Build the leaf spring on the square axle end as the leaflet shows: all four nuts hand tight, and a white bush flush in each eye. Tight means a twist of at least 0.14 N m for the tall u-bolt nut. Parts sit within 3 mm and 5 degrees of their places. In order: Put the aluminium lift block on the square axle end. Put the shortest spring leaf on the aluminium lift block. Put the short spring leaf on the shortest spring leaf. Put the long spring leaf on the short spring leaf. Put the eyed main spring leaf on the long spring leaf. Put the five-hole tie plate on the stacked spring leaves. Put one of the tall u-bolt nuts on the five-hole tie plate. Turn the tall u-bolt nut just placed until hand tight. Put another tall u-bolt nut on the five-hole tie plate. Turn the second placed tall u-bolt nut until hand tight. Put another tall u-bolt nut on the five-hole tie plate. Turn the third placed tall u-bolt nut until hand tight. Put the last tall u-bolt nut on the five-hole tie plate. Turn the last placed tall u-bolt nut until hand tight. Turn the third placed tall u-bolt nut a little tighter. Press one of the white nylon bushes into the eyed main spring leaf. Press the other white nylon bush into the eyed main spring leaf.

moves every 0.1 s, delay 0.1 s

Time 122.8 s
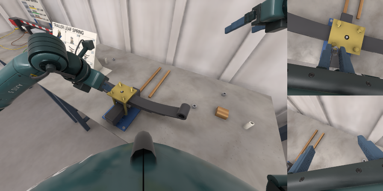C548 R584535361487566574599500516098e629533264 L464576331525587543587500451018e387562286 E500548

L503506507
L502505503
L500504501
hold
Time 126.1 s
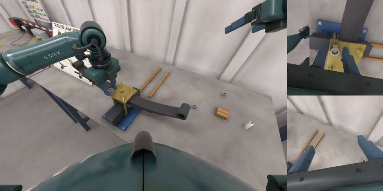C548 R584535361488566574599500516098e629533264 L465583333500600501550499587032e399543301 E500548

L500500500500467500500
L500500500500479500500
hold
L500500500500498500500
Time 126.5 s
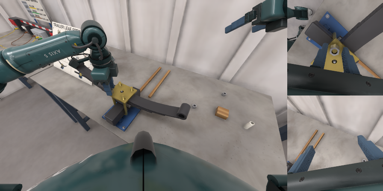C548 R584535361487566574599500516098e629533264 L465583333500600500501500600032e399542301 E500548

hold
hold
L500500500500501500468
hold
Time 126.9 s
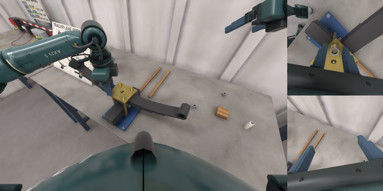C548 R584535361487566574599500516098e629533264 L465583333500600500499500600032e399542301 E500548

hold
hold
hold
hold
L500500501500512500500
